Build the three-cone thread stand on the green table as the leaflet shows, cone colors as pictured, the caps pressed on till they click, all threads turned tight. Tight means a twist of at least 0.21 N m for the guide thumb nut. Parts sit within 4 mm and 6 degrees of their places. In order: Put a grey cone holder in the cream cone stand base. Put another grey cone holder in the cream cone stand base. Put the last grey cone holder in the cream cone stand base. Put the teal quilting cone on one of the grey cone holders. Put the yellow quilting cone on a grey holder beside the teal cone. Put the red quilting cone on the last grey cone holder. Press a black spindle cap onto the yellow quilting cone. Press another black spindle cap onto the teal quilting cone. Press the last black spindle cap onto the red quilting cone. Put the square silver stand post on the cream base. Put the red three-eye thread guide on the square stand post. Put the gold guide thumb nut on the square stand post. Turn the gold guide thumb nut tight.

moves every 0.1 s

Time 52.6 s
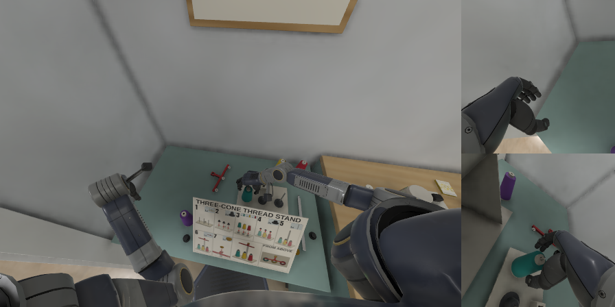C551 R523674334500600499406500533062t515508624i524585626m507585625r490540565l479540559e607596285 L407638311500600500578500437050t515485624i521421626m504421625r488420622l473418609e465628241

R499493499
R499484499r500500501
R500478499500501500500
R501475499500502500500
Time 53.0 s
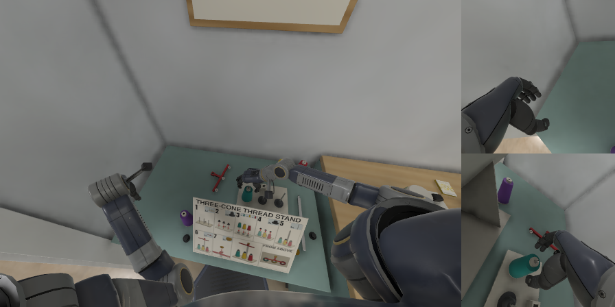C551 R522667334500600499406500534062t515508624i524585626m507585625r490540566l479539559e608594285 L407638311500600500578500437050t515485624i521421626m504421625r488420622l473418609e465628241

R508480506500505500500
R521488517500509500500
R531495525500511500500e507493495
R537499531500509500500
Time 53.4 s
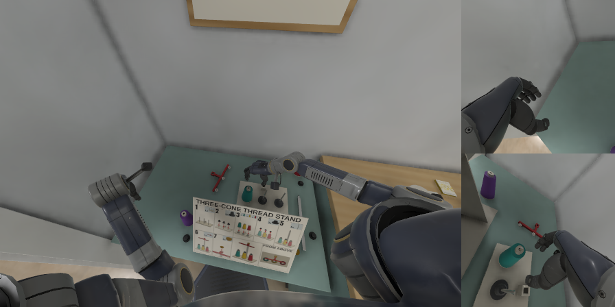C551 R533662343500600499411500546062t515508624i524585626m507585625r490540566l479539559e612590283 L407638311500600500578500437050t515485624i521421626m504421625r488420622l473418609e465628241

R539501533500508500500
R539502533500508500500
R538502532501509499500e499499502
R538501532501510499500e498499505
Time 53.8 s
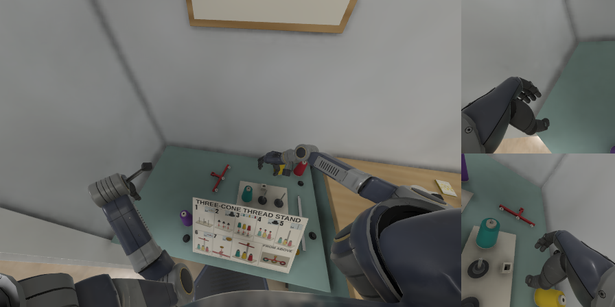C551 R550663358500600500418500558062t515508624i524585626m507585625r490540566l479539559e612590283 L407638311500600500578500437050t515485624i521421626m504421625r488420622l473418609e465629241

R539501532501509500500e496501507
R539503532500508500500
R538504532500508499500
R536506530501509499500
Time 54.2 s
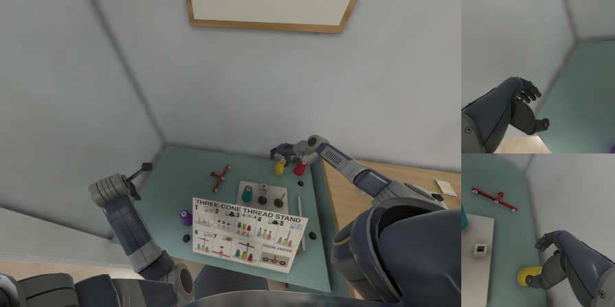C551 R567665374500600499427500568062t515508624i524585626m507585625r490540566l479539559e609591287 L407638311500600500578500437050t515485624i521421626m504421625r488420622l473418609e465629241

R529507524501509500500
R518508514501509500500e494501509
R508506507501507499500
R503502502
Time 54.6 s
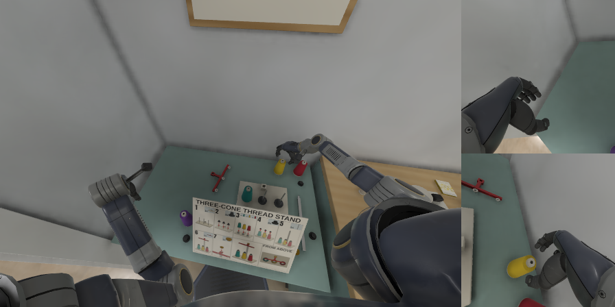C551 R574669380500600500435500576062t515508624i524585626m507585625r490540566l479539559e606592290 L407638311500600500578500437050t515485624i521421626m504421625r488420622l473418609e465629241

R499500499
hold
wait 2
R499507498t500504500i500496500m500496500
R499514498t500505500m500495500
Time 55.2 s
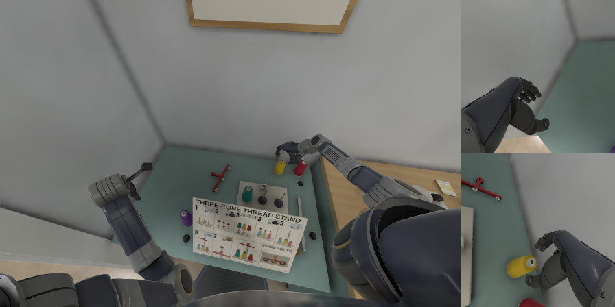C551 R574670380500600500435500576060t515509624i524584626m507584625r490540566l479539559e606593290 L407638311500600500578500437050t515485624i521421626m504421625r488420622l473418609e465629241

R499516499t500505500i500496500m500495500
R499515499t500504500i500495500m500495500
R499513499t500504500i500495500m500495500
R499511499t500504500i500495500m500495500
